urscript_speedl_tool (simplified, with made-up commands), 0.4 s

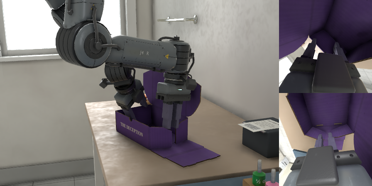R 84 308 973, -11 99 -8, 82 14 56, 20. L -15 315 1156, 27 79 56, -57 59 -57, 61. Base. Camera 1182, -1 21 98, 100 3 0

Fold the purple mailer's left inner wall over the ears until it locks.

right: speedl(in_tool([0.000, 0.000, 0.000, 0.00, 0.00, 0.00]), a=5)
right: rq_move(198)
left: speedl(in_tool([-0.004, 0.012, 0.024, 0.00, 0.02, 0.03]), a=5)
left: rq_move(94)
set_base([0.000, 0.000, 0.000])
